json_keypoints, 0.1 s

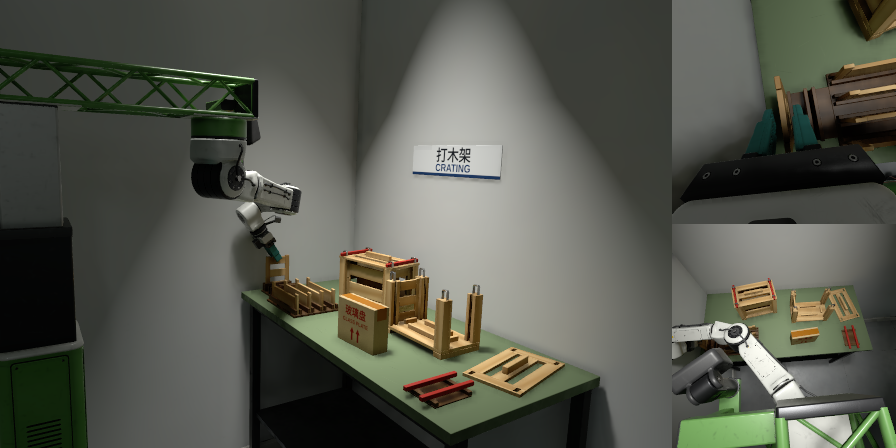R 747 532 945, 56 0 -83, 0 -100 0, 26. Base. Camera -86 -1240 1355, 53 84 -14, 85 -53 3
{"arm": {"points": [680.2, 532.1, 1045.0, 746.9, 555.2, 945.2, 746.8, 509.1, 945.2]}, "base": [0.0, 0.0, 0.000]}

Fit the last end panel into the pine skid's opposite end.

{"arm": {"points": [680.8, 531.7, 1042.8, 747.6, 555.0, 943.2, 747.5, 508.9, 943.0]}, "base": [0.0, 0.2, 0.000]}
